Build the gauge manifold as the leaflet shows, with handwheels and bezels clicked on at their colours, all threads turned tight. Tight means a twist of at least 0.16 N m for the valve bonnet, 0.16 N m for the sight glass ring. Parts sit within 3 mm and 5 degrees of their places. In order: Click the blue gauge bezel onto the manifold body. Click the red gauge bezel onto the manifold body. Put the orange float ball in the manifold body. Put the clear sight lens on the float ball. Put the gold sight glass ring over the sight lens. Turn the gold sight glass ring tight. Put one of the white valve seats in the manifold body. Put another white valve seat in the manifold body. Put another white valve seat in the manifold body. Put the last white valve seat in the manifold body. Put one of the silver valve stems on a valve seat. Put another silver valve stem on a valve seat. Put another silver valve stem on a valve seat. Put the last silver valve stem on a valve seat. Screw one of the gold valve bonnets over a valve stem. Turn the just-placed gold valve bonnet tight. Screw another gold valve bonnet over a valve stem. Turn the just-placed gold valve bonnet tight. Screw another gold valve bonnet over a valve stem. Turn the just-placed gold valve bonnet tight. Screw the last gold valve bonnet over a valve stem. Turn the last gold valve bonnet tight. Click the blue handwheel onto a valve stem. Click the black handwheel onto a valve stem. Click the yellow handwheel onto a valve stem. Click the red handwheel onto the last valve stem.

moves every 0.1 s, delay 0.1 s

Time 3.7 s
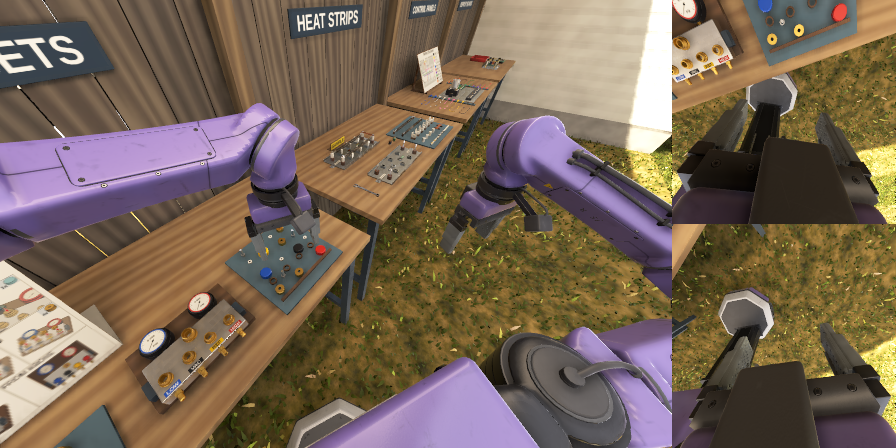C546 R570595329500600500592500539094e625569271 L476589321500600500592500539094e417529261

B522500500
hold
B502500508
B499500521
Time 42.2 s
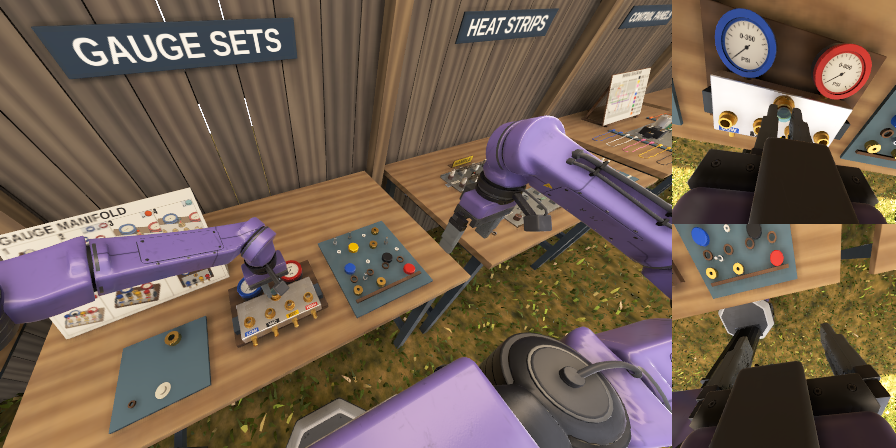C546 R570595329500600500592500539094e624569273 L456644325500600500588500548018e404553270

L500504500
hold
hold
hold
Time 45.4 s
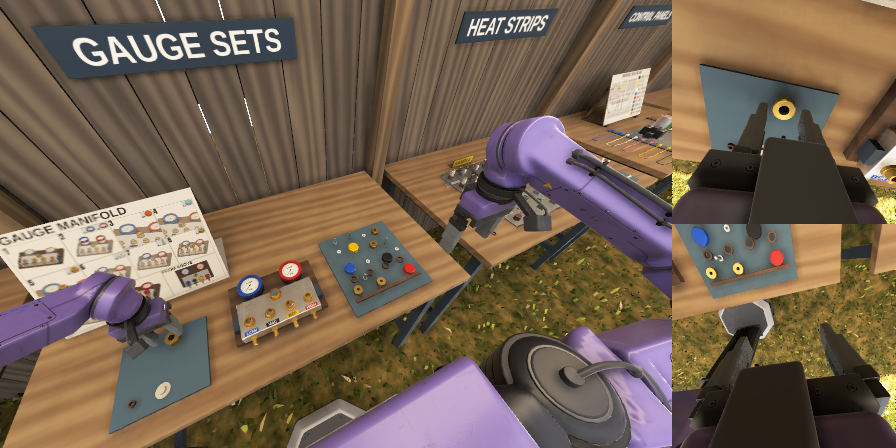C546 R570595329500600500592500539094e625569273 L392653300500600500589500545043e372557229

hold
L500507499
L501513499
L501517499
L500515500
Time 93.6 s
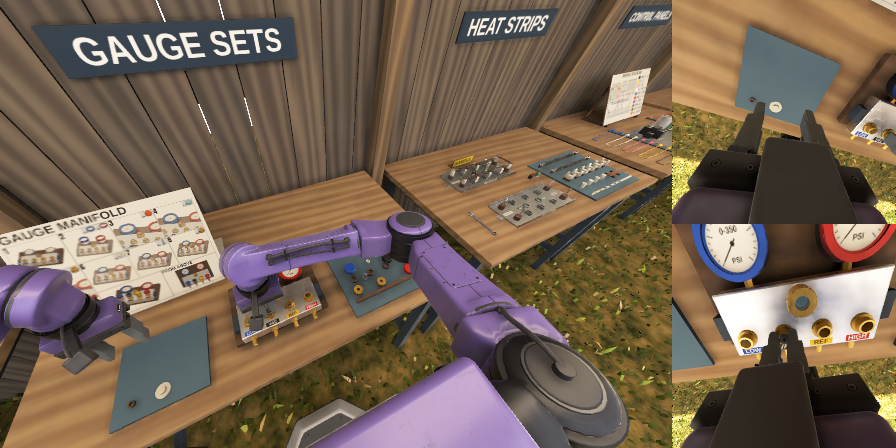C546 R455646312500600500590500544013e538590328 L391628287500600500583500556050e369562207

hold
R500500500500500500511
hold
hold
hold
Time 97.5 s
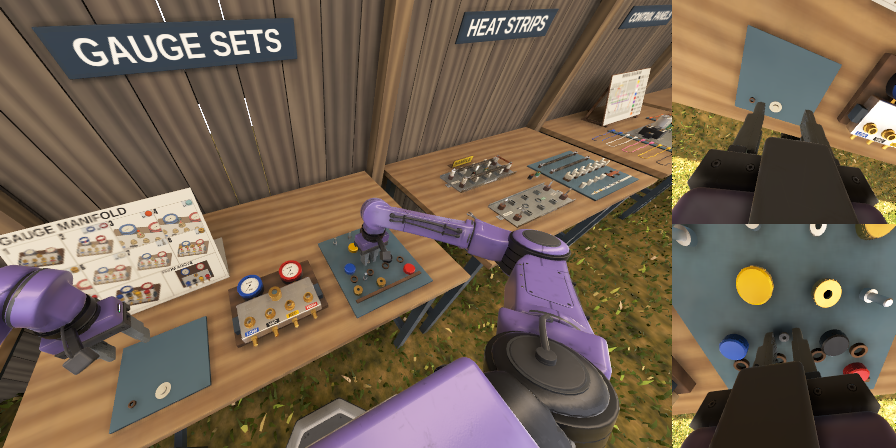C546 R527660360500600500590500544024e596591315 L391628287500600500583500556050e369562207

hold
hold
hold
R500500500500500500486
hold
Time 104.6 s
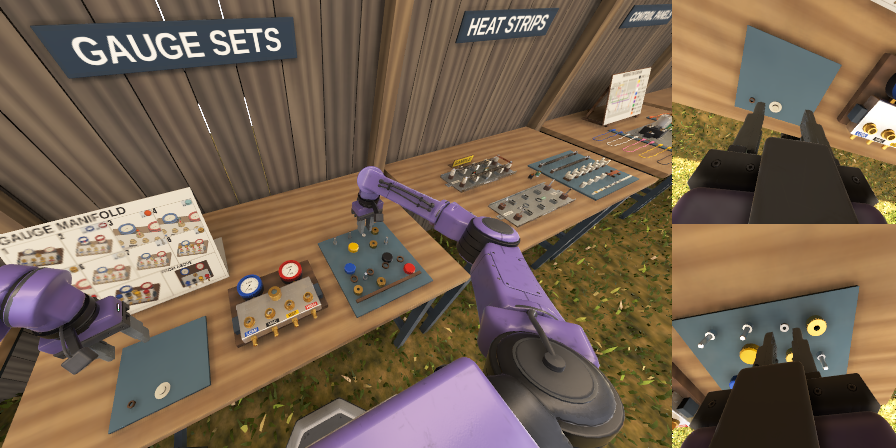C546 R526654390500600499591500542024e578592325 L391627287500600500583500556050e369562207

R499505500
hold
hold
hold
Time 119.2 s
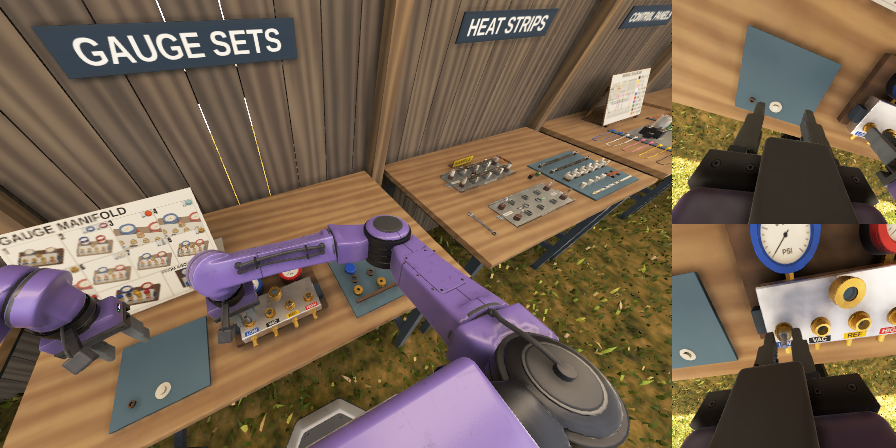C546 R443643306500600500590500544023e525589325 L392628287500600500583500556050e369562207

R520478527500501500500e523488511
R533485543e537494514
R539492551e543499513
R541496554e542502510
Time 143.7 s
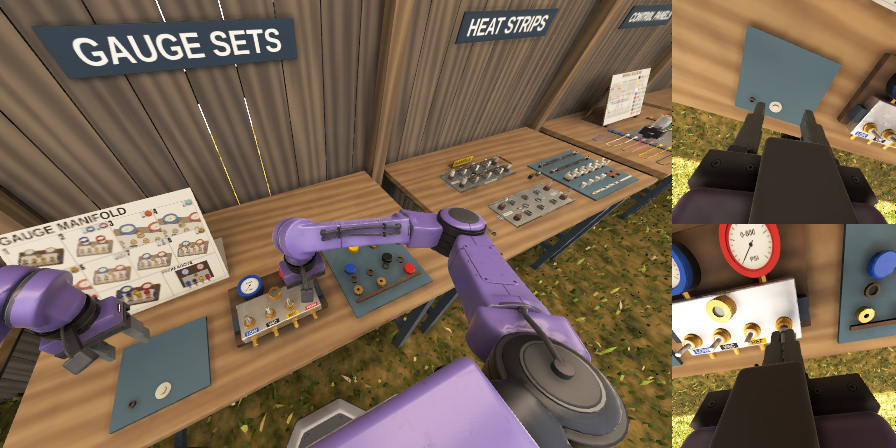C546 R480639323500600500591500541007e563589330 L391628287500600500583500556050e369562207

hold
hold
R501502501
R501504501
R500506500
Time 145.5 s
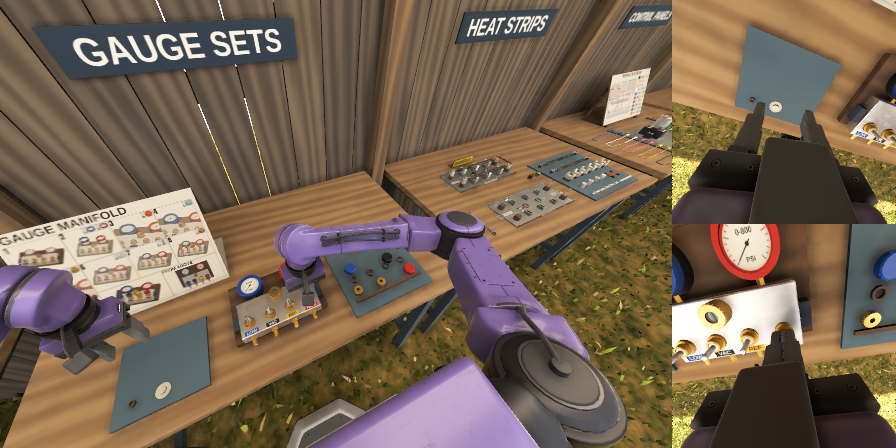C546 R480644323500600500591500542021e564591329 L391628287500600500583500556050e369562207

hold
hold
R501498499
R501488500e500496501
R504479501e503492501
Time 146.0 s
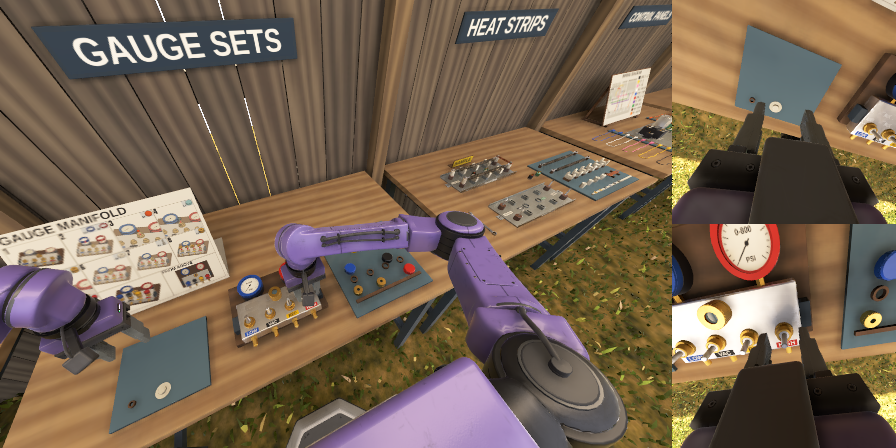C546 R480644323500600500591500541040e564590329 L391628287500600500583500556050e369562207

R520475506e519488499
R539480511e539488494
R556489516e555491487
R562496517e558493481
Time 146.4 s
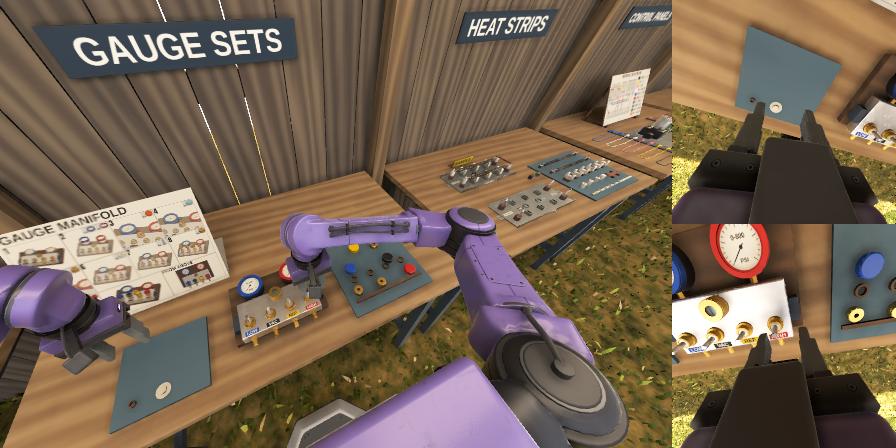C546 R488636326500600500591500541040e575586328 L392628287500600500583500556050e369562207

R562506517e558498475
R558516516e553500472
R547528513e541505474
R535536510e528508479
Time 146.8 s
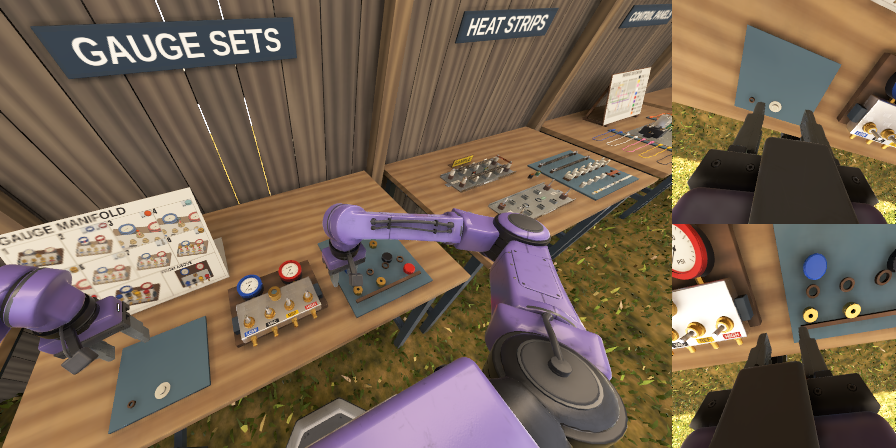C546 R509638331499600500591501541040e594586318 L391628287500600500583500556050e368562207

R520537506
R510532503
R503522501
R501513500
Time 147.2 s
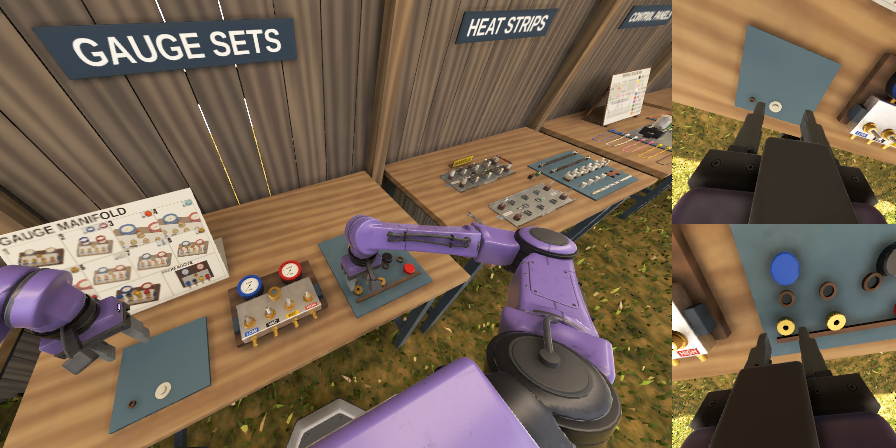C546 R516651333500600500591500542040e598589315 L391628287500600500583500556050e368562207

R500506500
R500503500
R500502500
hold
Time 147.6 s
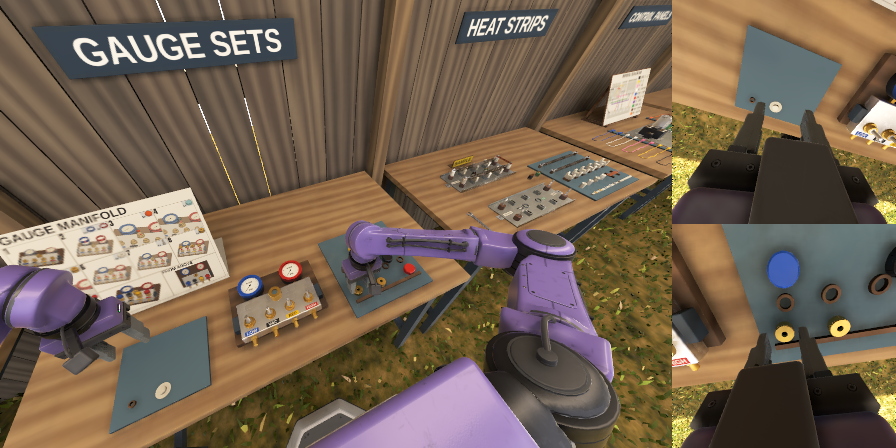C546 R516653333500600500591500542040e598590315 L391628287500600500583500556050e369562207

hold
hold
R500506499
R501512498
R501516498
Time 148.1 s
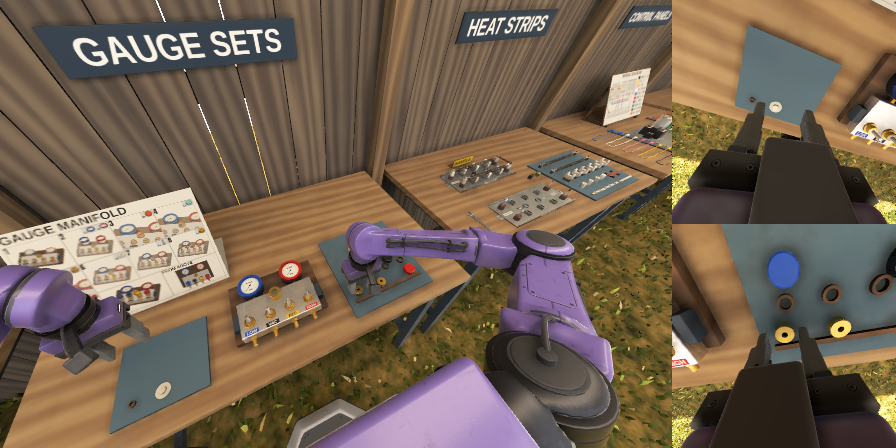C546 R516654333500600500591500542040e598591315 L391628287500600500583500556050e369562207

R501515499
R500510500
hold
R500502500
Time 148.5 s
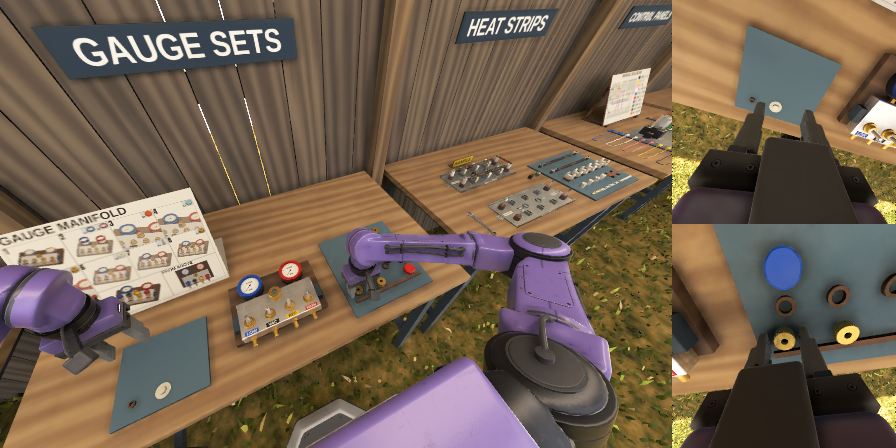C546 R516659333500600500591500542040e597592314 L391628287500600500583500556050e369562207

hold
hold
hold
R500500500500501500461
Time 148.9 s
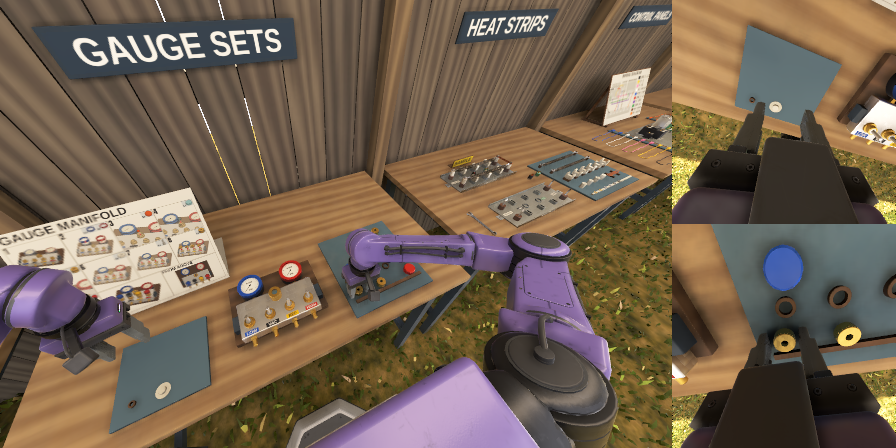C546 R516660333500600500591500542040e597592314 L391628287500600500583500556050e369562207

hold
hold
hold
R500498500
R500489500500498500500
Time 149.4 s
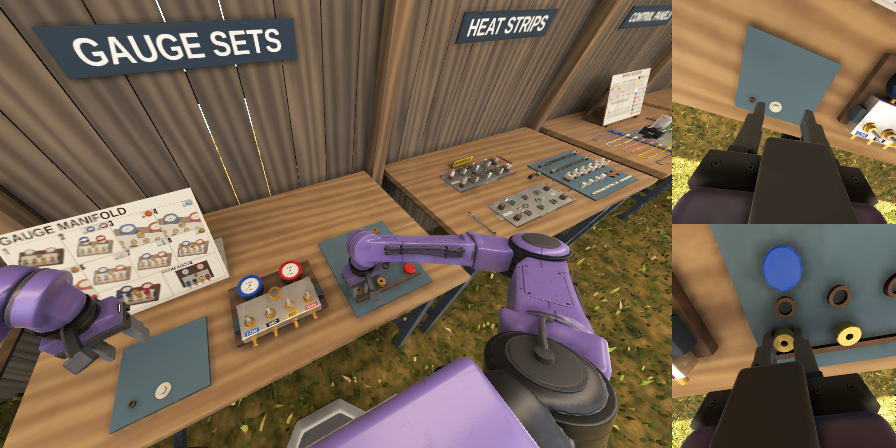C546 R516660333500600500591500541027e597592314 L391628287500600500583500556050e369562207

R499477500500496500500e501494501
R494461498500491500500e498492504
R487451495500487500500e491490509
R475449490500484500500e480491516
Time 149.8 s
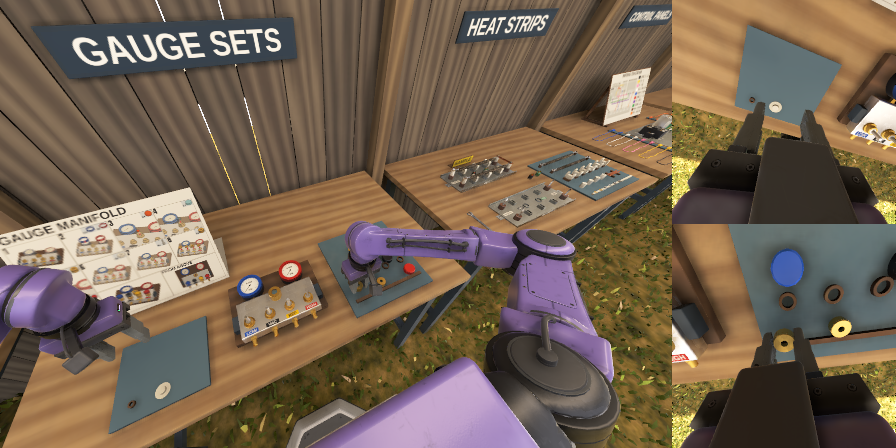C546 R514648332499600500587500549027e597589315 L391627287500600500583500556050e368562207

R464454486500483499500
R453465483500482499500
R446475481500482499500
R442485479500482500500e442500524
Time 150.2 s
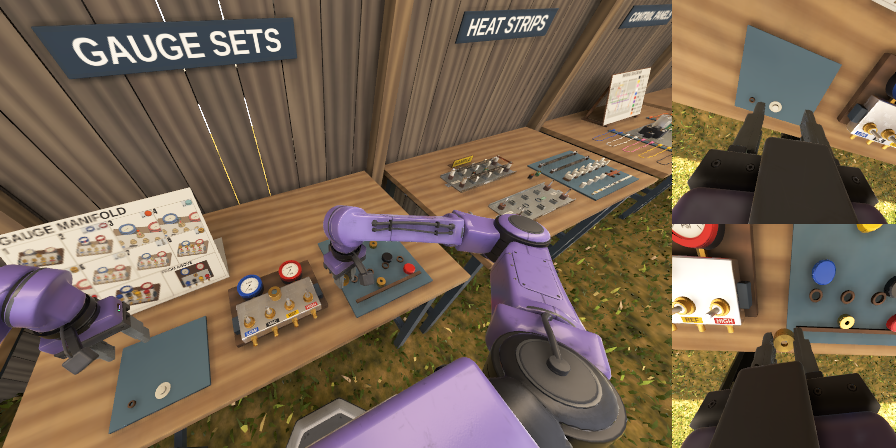C546 R500634327501600500575499566027e583586324 L391628287500600500583500556050e369562207

R441492477500482501500e441503519
R441496477500482501500e438508513
R441499477500482501500e439504509
R441500478500483501500e437507503
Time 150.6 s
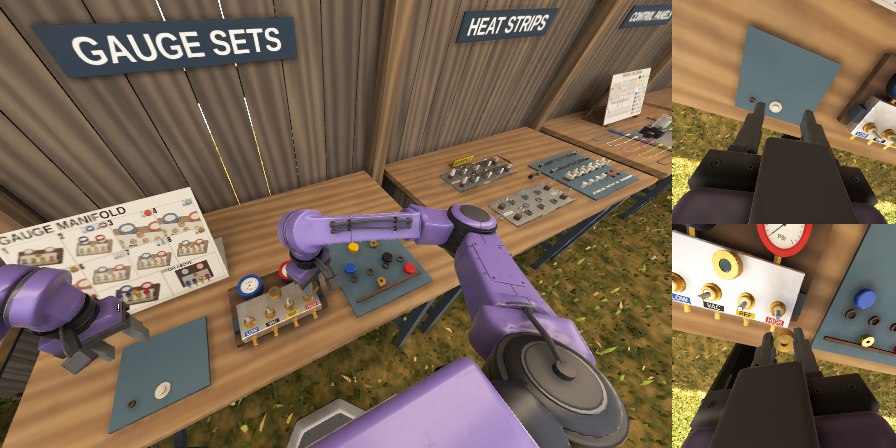C546 R479632319501600500559499581027e561587330 L391627287500600500583500556050e369561207

R440502478500483501500e438505499
R440502478500482501500e439506494
R441504478500482501500e439507489
R446506479500483501500e445510485
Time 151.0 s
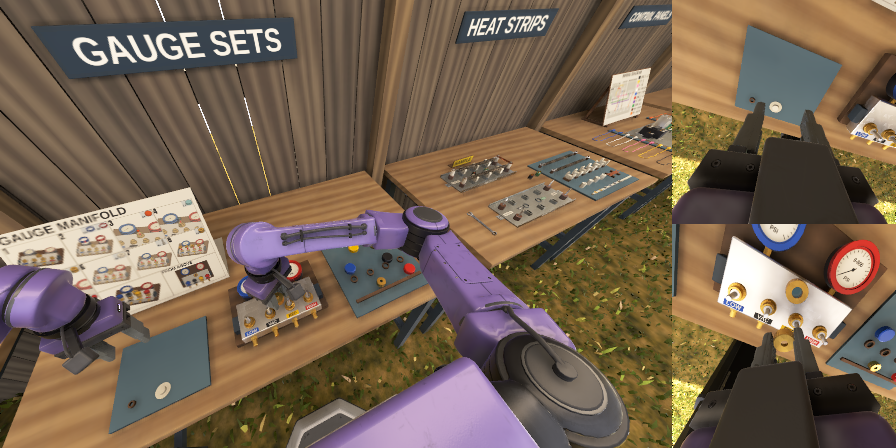C546 R458633312501600500540500592027e539588329 L392628287500600500583501556050e369562207

R452509482500486501500e453512483
R465514487500489501500
R477517492500492501500
R489516497
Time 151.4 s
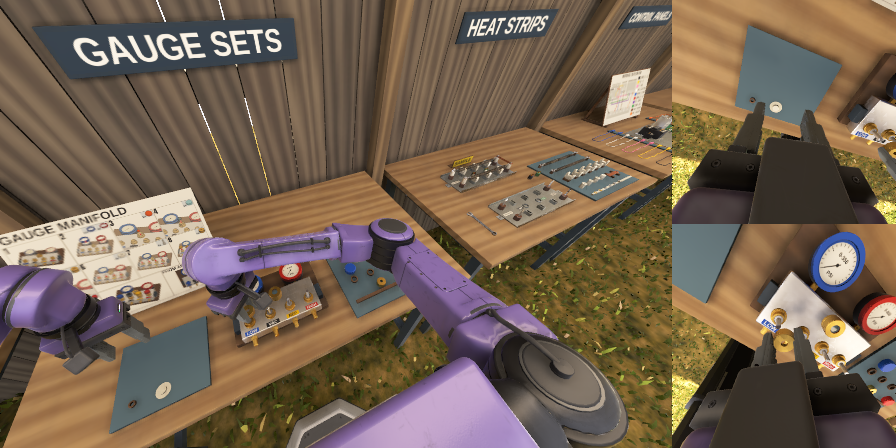C546 R444637306501600500526500597027e526592324 L392628287500600500583500556050e369562207

R496512499500498501500
hold
R501504500
hold
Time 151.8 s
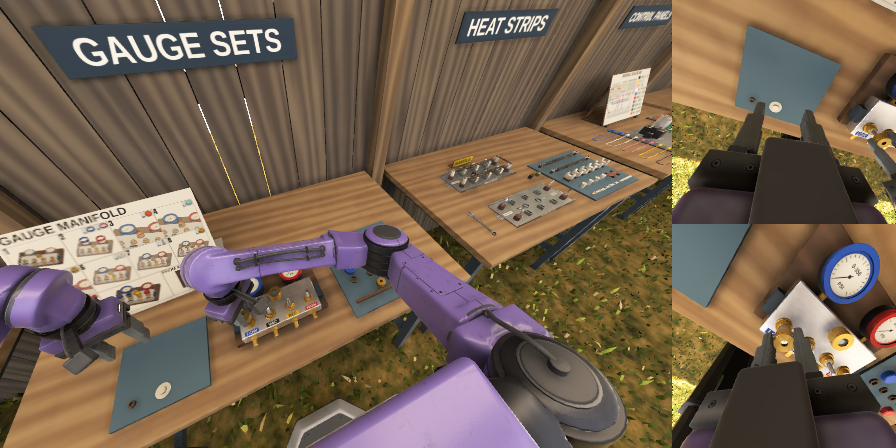C546 R443640306500600500524500597027e525594323 L391628287500600500583500556050e369562207

hold
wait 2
R500500500e500491503
Re501479506
Re500471507
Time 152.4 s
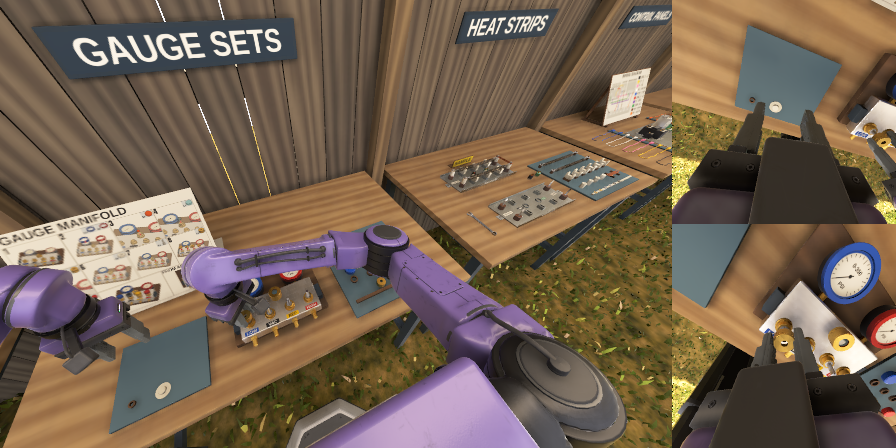C546 R443640306500600500524500597027e525592324 L391628287500600500583500556050e369562207

Re500469506
hold
hold
hold
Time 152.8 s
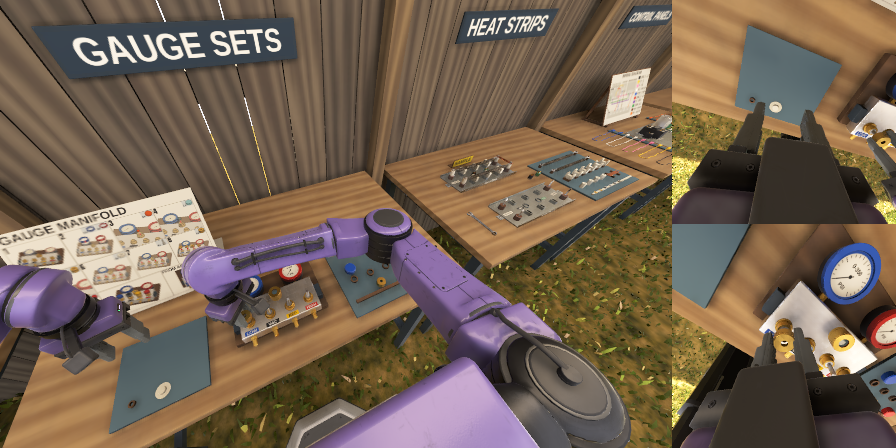C546 R443641306500600500524500597027e525584325 L391628287500600500583500556050e369562207

hold
R500505500
R500510500
R500512500
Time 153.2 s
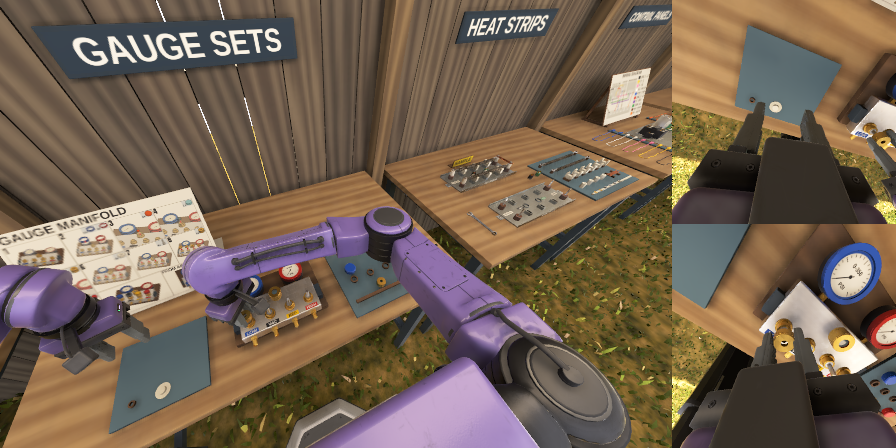C546 R443642306500600500524500597027e525585325 L391628287500600500583500556050e369562207

R500510500
R500508500
R500507500
hold
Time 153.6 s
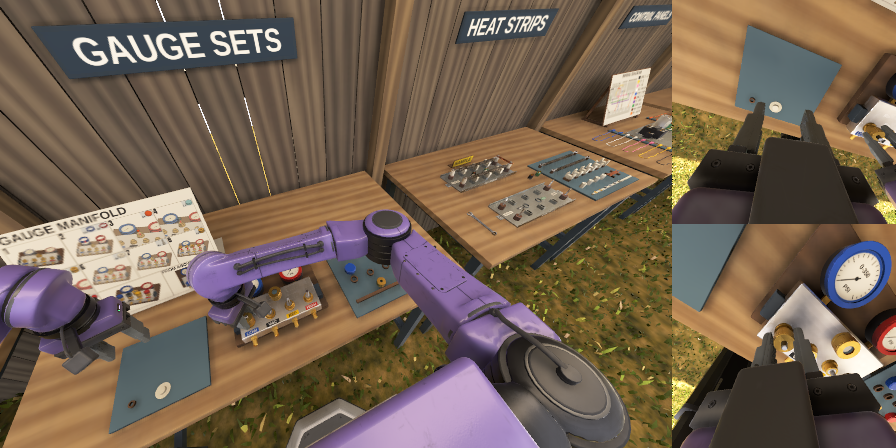C546 R443645306500600500524500597027e525586325 L391628287500600500583500556050e369562207

hold
hold
R501501500
R501502500
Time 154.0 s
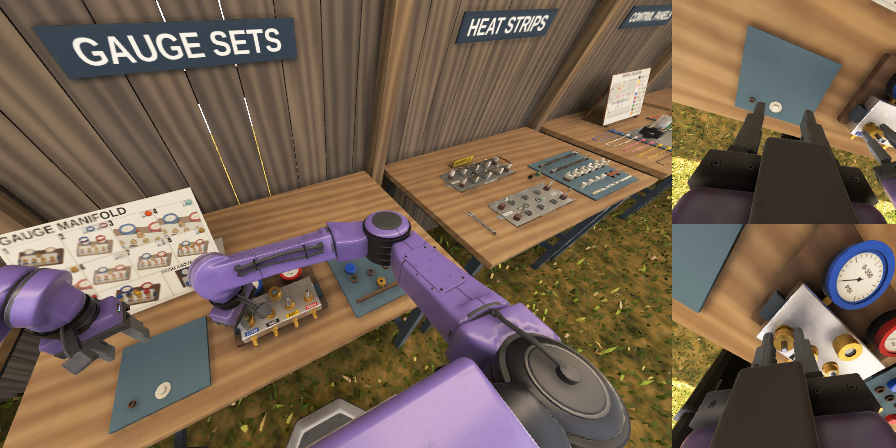C546 R443646306500600500524500597027e525586325 L391628287500600500583500556050e369562207

R500503500
R500503500500503500500
R500502501500520500500
R500502500500540500500e498490501
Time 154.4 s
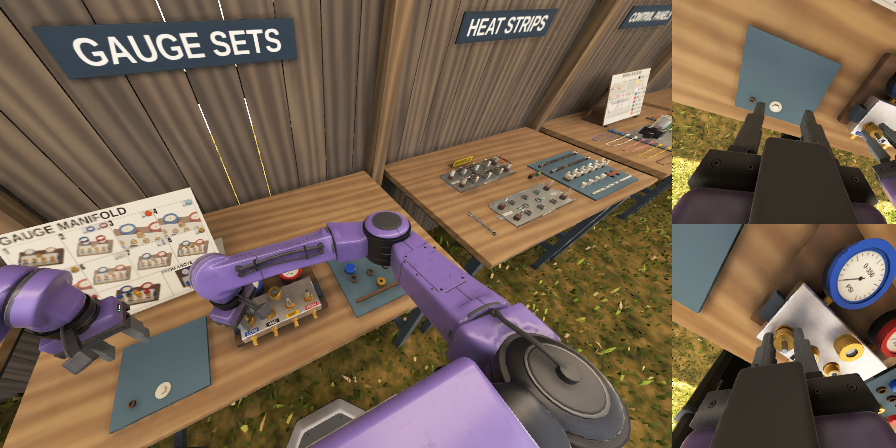C546 R443646306500600500529500596027e524586325 L391628287500600500583500556050e368562207

R500502500500555500500e497486501
R500502500500559500500e499488501
R500502500500560500500
R500502501500560500500e497486500
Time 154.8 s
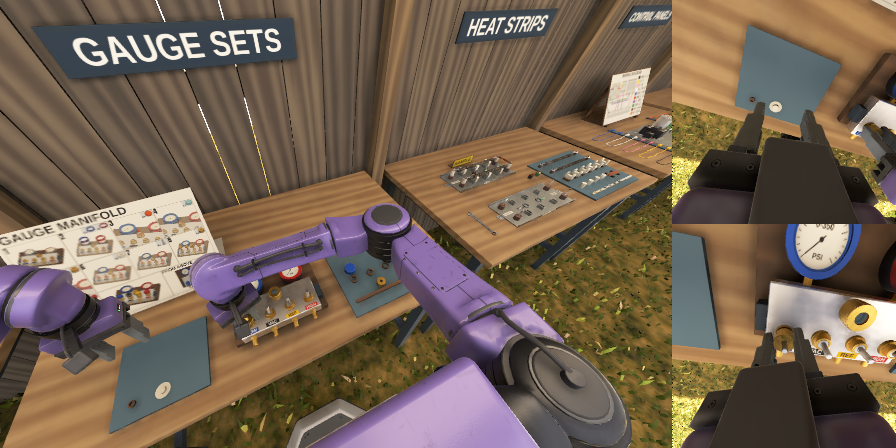C546 R443646306500600500583500556027e524581325 L391628287500600500583500556050e368562207

R500502501500561499500
R500501501500561499500e496484499
R500501501500561500500
R500501501500560500500e498485499
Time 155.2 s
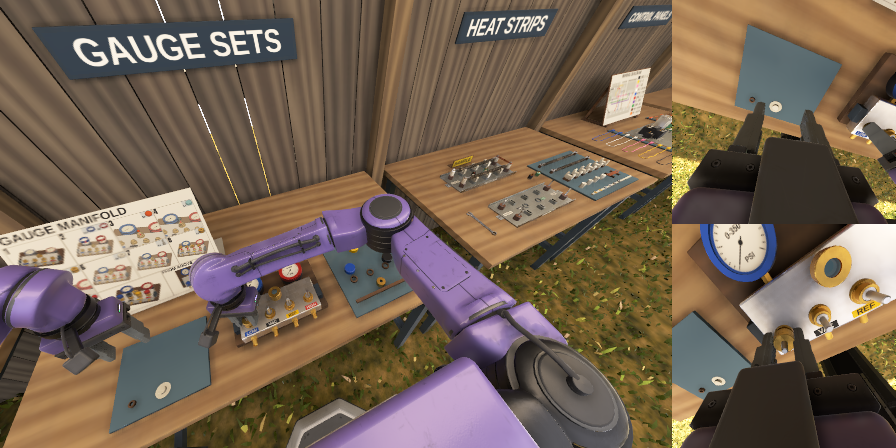C546 R443646306500600500599500487027e523575325 L391628287500600500583500556050e368562207

R500501500500553500500e495480497
R500501499500546499500e489460490
R500501499500539499500e479433476
R500501500500527500500e480440475
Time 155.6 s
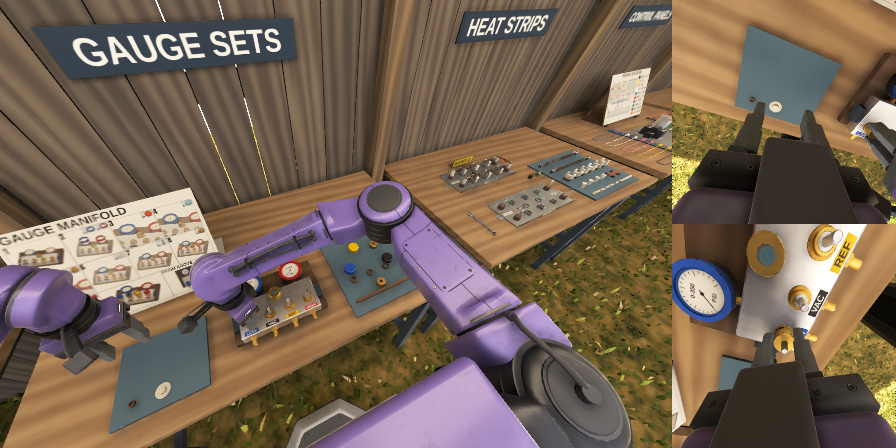C546 R442646306500600499575500434027e519562322 L391627287500600500583501556050e368562207

R500501501
hold
hold
R500500501500500500500
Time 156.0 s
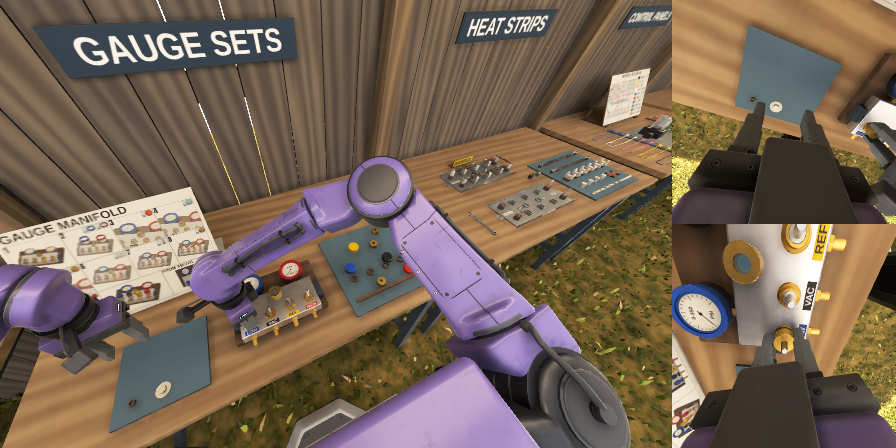C546 R443646306500600499566500425027e517553318 L391627287500600500583500556050e369562207

hold
hold
R500501501500500500510
R500501501500500500509
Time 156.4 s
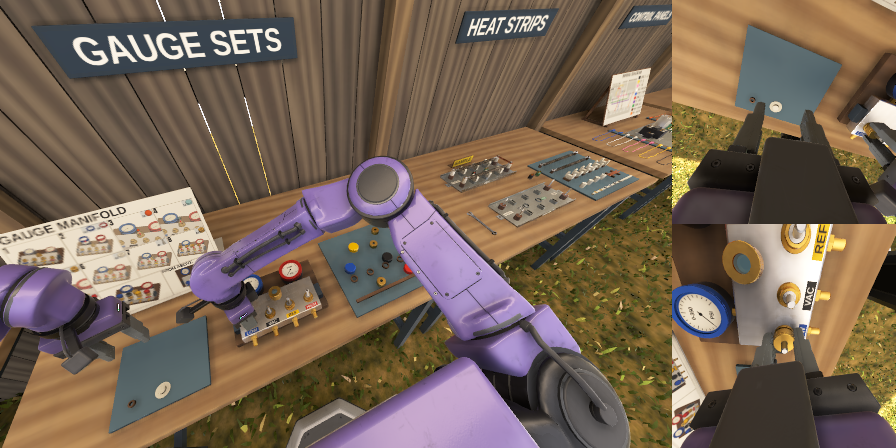C546 R443646306500600499566500425029e517553318 L391627287500600500583500556050e369562207

hold
hold
R500499499501496500500
R500499499500477500500e498497498
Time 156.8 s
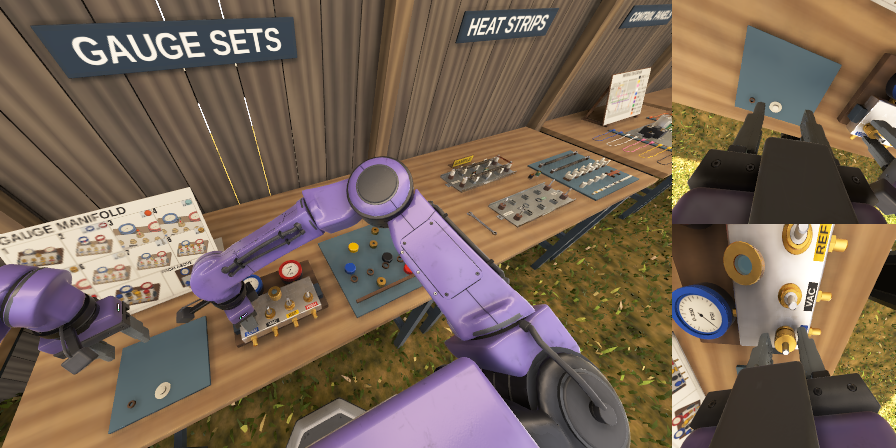C546 R443647306500600500566500425036e517553318 L392627287500600500583500556050e369562207

R500499500500455500500
R501500500500439500500e504512507
R501500500500434500500e508522512
R501500500500433500500
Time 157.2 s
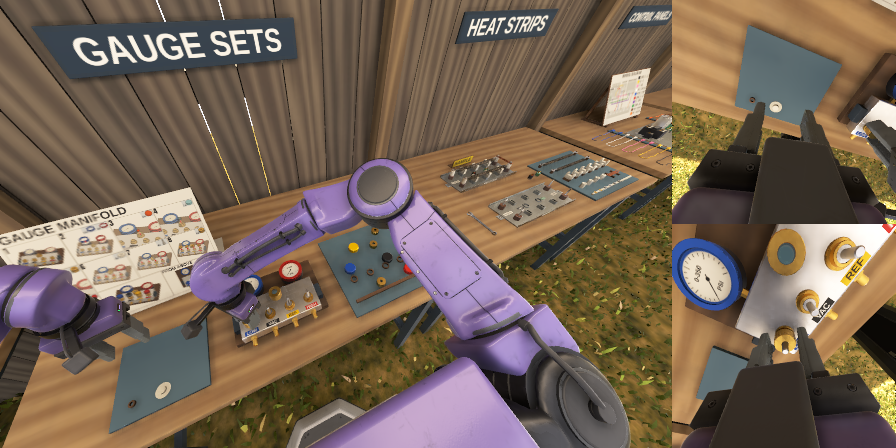C546 R443647306500600500597500478036e518556320 L392628287500600500583500556050e369562207

R500500500500433500500e508522510
R500500500500433500500e507523509
R500500500500434500500
R500500500500434500500e507523507
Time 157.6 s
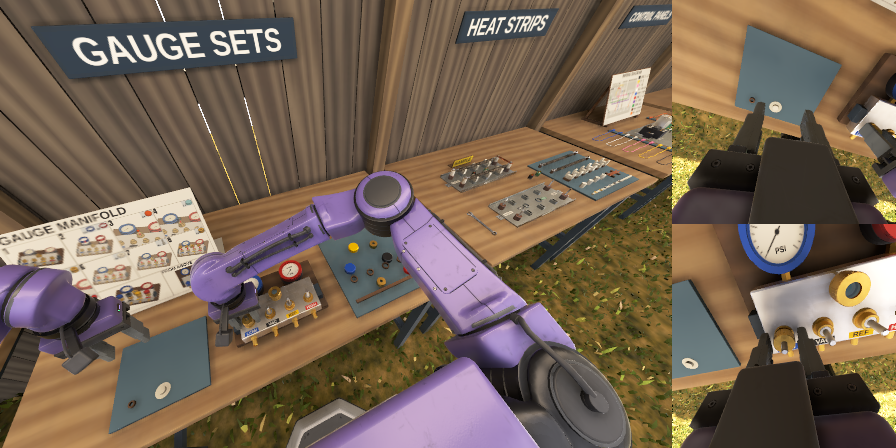C546 R443647306500600500583500555036e521564323 L392628287500600500583500556050e369562207

R500500500500433500500
R500500499500433500500e506524505
R500500500500433500500
R500500500500433500500e504521504
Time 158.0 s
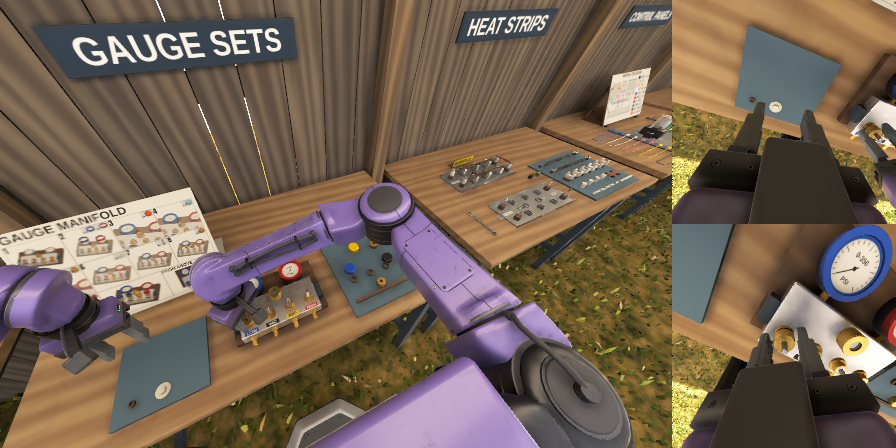C546 R443646306500600500517500599036e523572325 L391628287500600500583500556050e369562207

R500500500500433500500
R500500500500433500500e503521501
R500500500500434500500
R501500500500434500500e503522500
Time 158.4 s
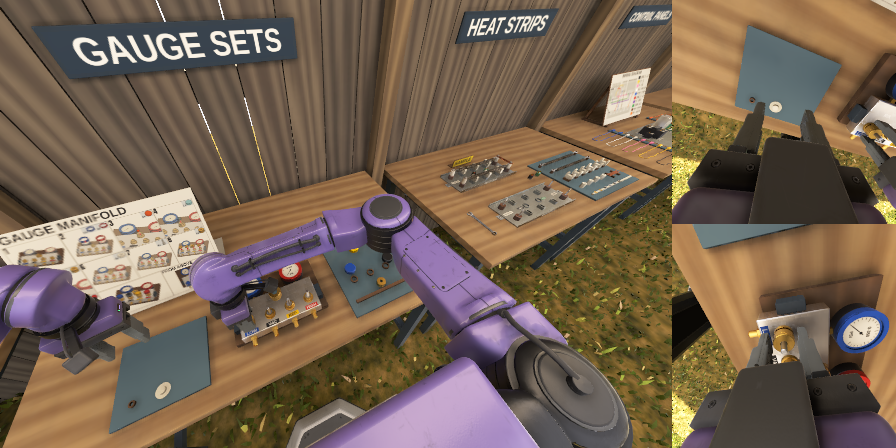C546 R443647306500600500440500580036e524579325 L392628287500600500583500556050e369562207

R500500500500433500500
R500501500500433500500e503520499
R500500500500433501500
R500500500500433501500e502520498
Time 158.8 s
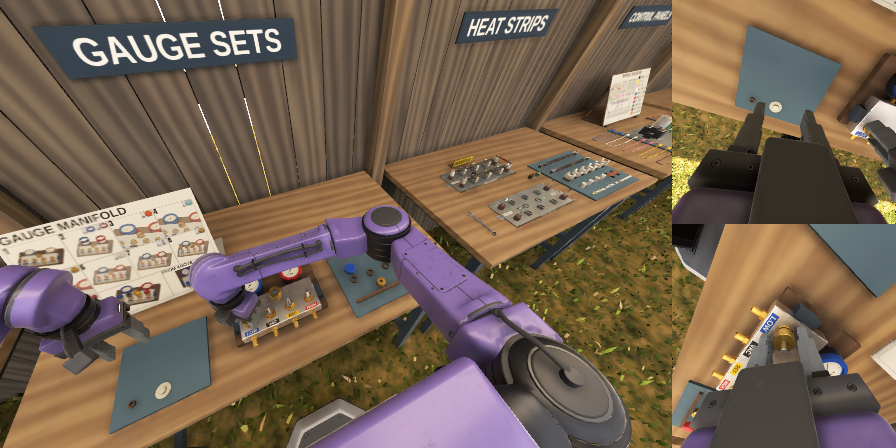C546 R443647306500600500401500512036e524585325 L392628287500600500583500556050e369562207

R501500500500433500500
R500500499500433500500e500519496
R500500500500433500500
R500500499500433500500e501517496
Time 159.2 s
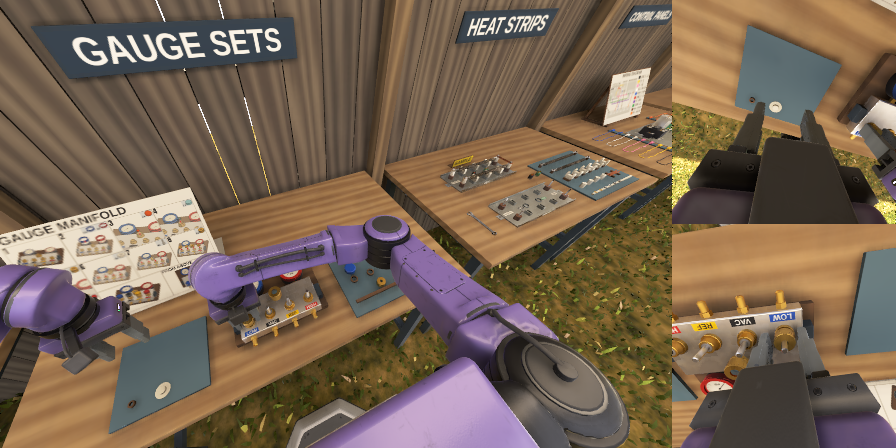C546 R443646306500600499423500436036e525591324 L391628287500600500583500556050e369562207

R500500500500433500500e501516496
R500500500500433501500e501518495
R500500500500437501500
R501500500500456500500e501512496
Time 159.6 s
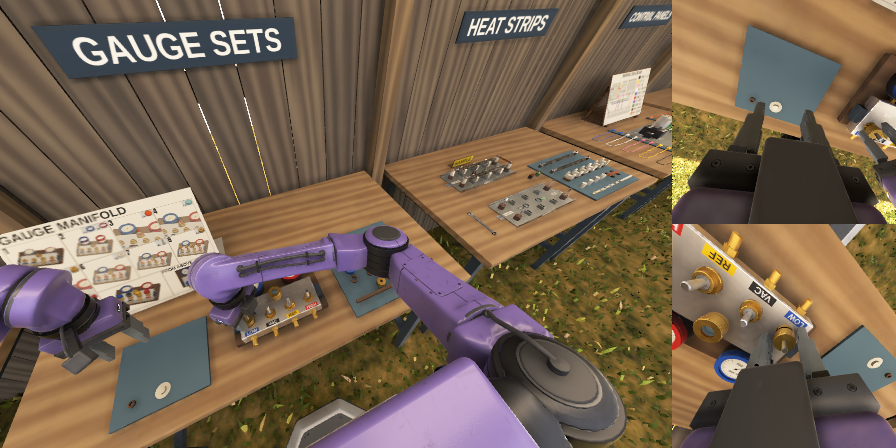C546 R443646306500600500493500400036e525597322 L392628287500600500583500556050e369562207

R501500500500478500500
R500500500500494500500
hold
hold
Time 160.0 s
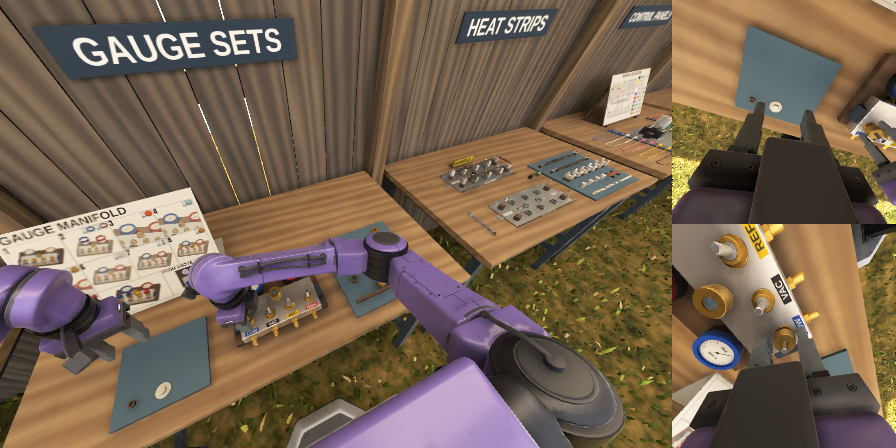C546 R443647306500600500513500401036e525598322 L392628287500600500583500556050e369562207

R500500500500500500464
hold
hold
hold
R500500500500504500500
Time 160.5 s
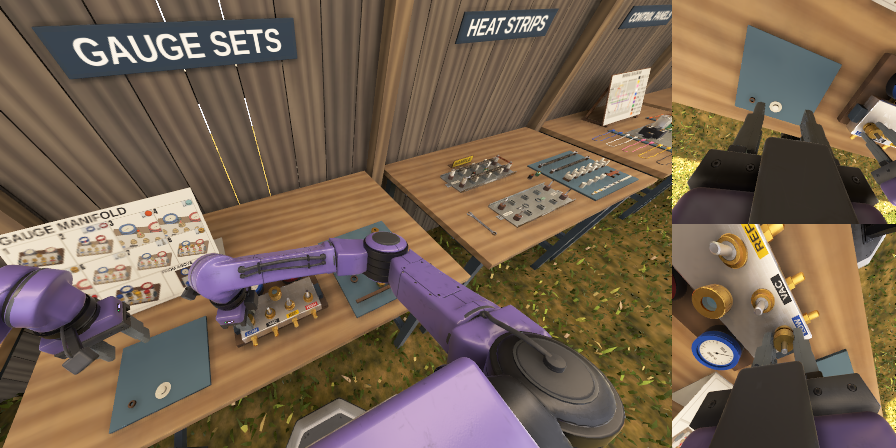C546 R443647306500600500513500401027e525598322 L391628287500600500583500556050e369562207

R500500500500523500500
R500500500500545500500e500489504
R500500500500561500500
R500500500500566500500e499487504
